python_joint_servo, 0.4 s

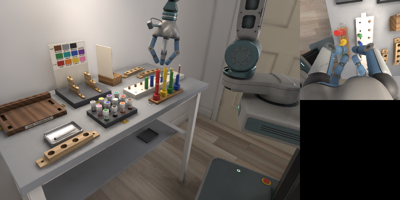R joints -21 23 -4 117 -20 64 81, 514 116 161, 3 15 -99, 43 -90 -12, 23, tips 0 -21 157, 21 0 157, 0 21 158, -21 0 158. Torso joints 499. Base. Camera 173 850 408, 41 -77 -48, -87 -49 4
arm.servo_j([-0.370, 0.400, -0.077, 2.042, -0.346, 1.122, 1.419])
arm.gripper.move(0.023)
arm.move_thumb(0.000, -0.021, 0.157)
arm.move_index(0.021, 0.000, 0.157)
arm.move_middle(0.000, 0.021, 0.158)
arm.move_ring(-0.021, 0.000, 0.158)
torso.move(0.499)
base.move(0.000, 0.000, 0.000)

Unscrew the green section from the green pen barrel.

arm.servo_j([-0.403, 0.633, -0.175, 2.134, -0.543, 1.125, 2.247])
